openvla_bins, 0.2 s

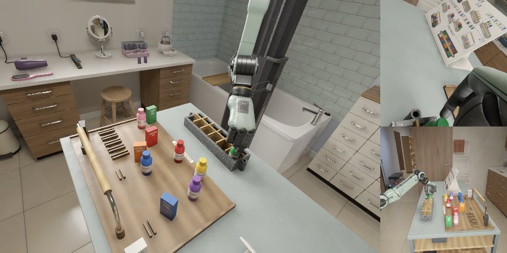R 163 62 658, -11 79 60, -7 60 -80, 18, tips 19 30 148, 20 83 150, 8 51 88, -14 48 80. Base. Camera 527, 12 -79 -61

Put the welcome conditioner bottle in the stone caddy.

128 125 126 128 128 128 41 128 128 128 128 128 128 128 129 129 128 128 128 128 128 128
